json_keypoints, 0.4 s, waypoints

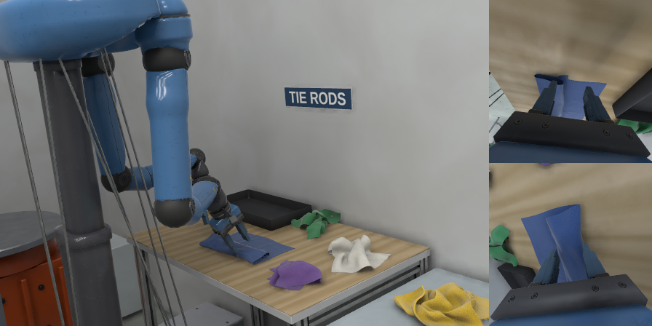R 352 -59 912, 43 0 -90, -90 2 -43, 46. L 412 170 929, 0 -34 -94, 100 0 0, 52. Base. Camera -632 -1452 1544, 58 78 -22, 79 -61 -9
{"right": {"points": [300.8, -58.3, 1020.2, 381.8, -59.2, 925.8, 322.6, -58.1, 897.7]}, "left": {"points": [411.7, 210.8, 1041.9, 447.6, 169.7, 929.2, 376.0, 169.5, 929.2]}, "base": [0.0, 0.0, 0.000]}

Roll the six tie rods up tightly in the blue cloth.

{"right": {"points": [305.2, -59.3, 1038.9, 381.7, -59.9, 939.8, 314.9, -58.5, 914.0]}, "left": {"points": [436.4, 180.4, 1054.5, 468.2, 153.2, 937.8, 405.4, 153.3, 937.5]}, "base": [0.1, 0.1, 0.000]}
